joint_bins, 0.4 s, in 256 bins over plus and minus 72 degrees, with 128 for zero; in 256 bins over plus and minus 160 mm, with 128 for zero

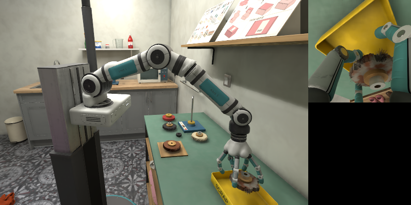R joints 7 61 68 -7 47 68, 732 -108 906, 4 -10 -99, 34 -94 11, 113, tips 0 -4 143, 51 -16 147, 57 75 143, -59 76 142, -51 -17 146. Torso joints 784. Base. Camera 493 -767 1413, -17 94 -30, 98 18 0

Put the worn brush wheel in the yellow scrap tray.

128 128 128 129 127 127 158 128 128 128 128 128 128 128 128 128 128 128 128 128 128 128 128 128 128 128
